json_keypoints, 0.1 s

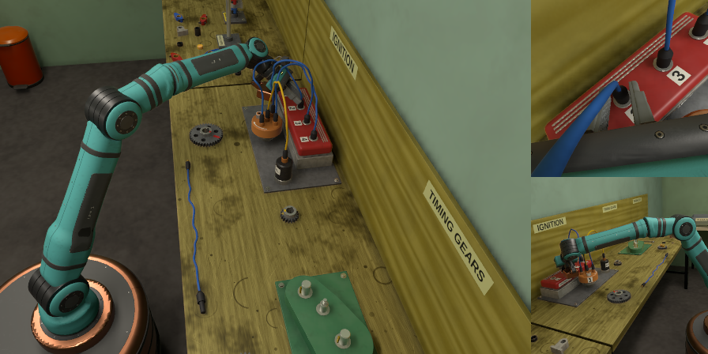R 908 429 968, 68 -42 -61, -52 -85 0, 26. Camera 513 -836 1884, 16 69 -71, 98 -19 3
{"arm": {"points": [826.6, 478.6, 1040.8, 919.9, 448.4, 967.9, 895.8, 409.1, 968.0]}}

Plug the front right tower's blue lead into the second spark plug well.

{"arm": {"points": [810.4, 489.3, 1055.8, 898.0, 462.5, 974.8, 873.9, 423.2, 974.9]}}
